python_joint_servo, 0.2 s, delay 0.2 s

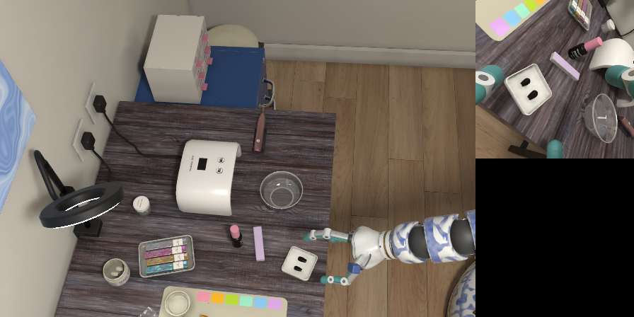R joints 2 -1 -34 19 -98 -9 102, 725 120 110, 83 -5 -55, 16 -93 33, 105, tips 0 -61 147, 52 30 147, -52 30 147. Torso joints 699. Camera 732 660 1382, 15 -51 -85, -99 -14 -9
arm.servo_j([0.027, -0.025, -0.587, 0.329, -1.717, -0.160, 1.781])
arm.gripper.move(0.105)
arm.move_thumb(0.000, -0.061, 0.147)
arm.move_index(0.052, 0.030, 0.147)
arm.move_middle(-0.052, 0.030, 0.147)
torso.move(0.699)

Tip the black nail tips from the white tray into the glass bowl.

arm.servo_j([-0.090, 0.056, -0.496, 0.273, -1.806, -0.301, 2.198])
arm.gripper.move(0.106)
arm.move_index(0.053, 0.030, 0.147)
arm.move_middle(-0.053, 0.030, 0.147)
